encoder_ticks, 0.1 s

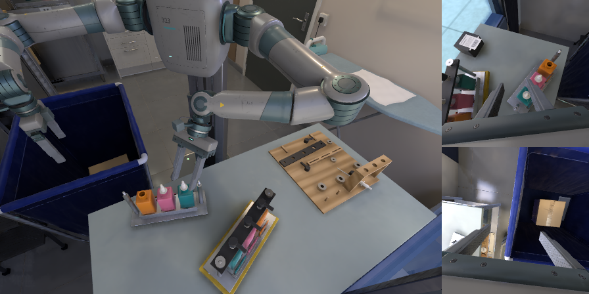R joints 84 57 -92 109 -95 84 -84, 565 -341 229, 0 0 -100, -70 -71 0, 128. L joints 83 48 -100 133 45 -74 78, 565 167 240, 51 -14 -85, -26 -97 0, 59. Torso joints 860. Base. Camera 865 381 789, -64 -20 -74, -30 95 1
3005,2700,997,3284,962,3005,1098,128,2995,2590,911,3565,2557,1207,2941,59,860,0,0,2048

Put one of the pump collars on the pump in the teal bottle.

3009,2700,999,3285,965,3009,1097,128,3046,2696,906,3556,2658,1232,2873,59,857,0,0,2048
